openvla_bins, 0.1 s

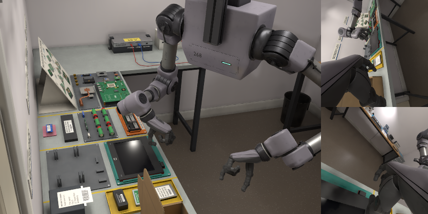R 2 163 1474, -4 96 27, 100 2 9, 23, tips 15 21 109, 23 73 110, 5 44 74, -11 40 66, -27 38 59. L 251 262 1244, -39 92 0, 80 34 -49, 49, tips 15 -3 125, 24 -90 126, 5 -43 75, -11 -40 67, -27 -38 60. Base. Camera 978, 5 -86 -51

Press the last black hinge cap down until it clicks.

129 122 128 128 128 128 97 128 125 132 128 131 132 128 128 128 128 128 128 128 128 128 128 128 128 128 128 128 130 128 128 128 128 128 128 128 128 128 128 128 128 128 128 128 128 128 128
